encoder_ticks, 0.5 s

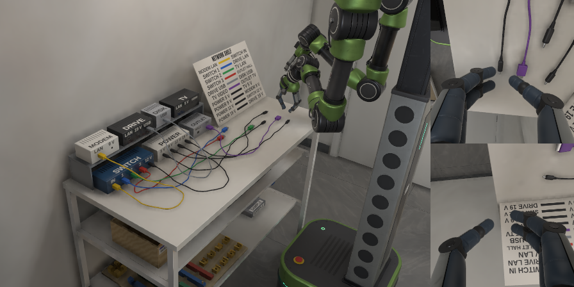R joints -3 -4 128 -42 -97 -94, 497 -278 970, 44 0 -90, -1 100 0, 25, tips 0 -21 146, 12 20 146, -12 21 147. L joints -50 4 105 -29 -80 -128, 407 -99 864, 0 -8 -100, 100 5 0, 19, tips 0 19 146, 12 -18 147, -12 -18 146. Torso joints 642. Base. Camera -371 1600 1764, 49 -71 -51, -81 -58 3
2018,2005,3509,1574,940,980,25,0,-21,146,12,20,146,-12,21,147,1478,2088,3246,1721,1134,593,19,0,19,146,12,-18,147,-12,-18,146,642,0,0,2048

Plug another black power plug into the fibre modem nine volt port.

2018,2005,3509,1574,940,980,25,0,-21,146,12,21,147,-12,20,147,1480,2079,3193,1714,1190,621,19,0,18,146,12,-18,147,-12,-17,146,642,0,0,2048
